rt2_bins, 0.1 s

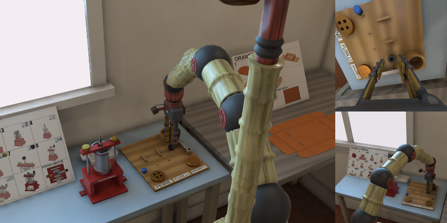R 680 -320 65, -1 0 -100, 94 -35 -1, 42. Camera -304 641 1118, 61 -57 -55, -67 -74 3

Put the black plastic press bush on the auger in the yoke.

0 128 128 126 127 128 128 173
